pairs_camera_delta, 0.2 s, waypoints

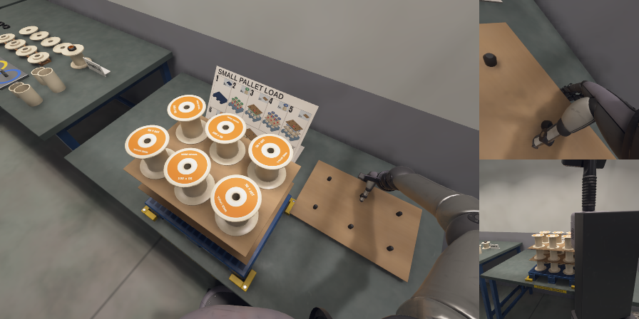R 459 112 811, -18 68 71, 45 -58 68, 81, tips 12 -13 102, 18 91 103, 3 92 104, -11 92 101. Base. Camera 755, 0 -57 -82

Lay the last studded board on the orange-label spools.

position x=+0 y=+0 z=+0 rotation rx=+0.1 ry=+0.1 rz=-0.1 thumb thumb_x=+0 thumb_y=+0 thumb_z=+0 index index_x=+0 index_y=-1 index_z=+0 middle middle_x=+0 middle_y=+0 middle_z=+0 ring ring_x=+0 ring_y=+0 ring_z=+0 | base forward=+0 left=-1 turn_left=+0.0
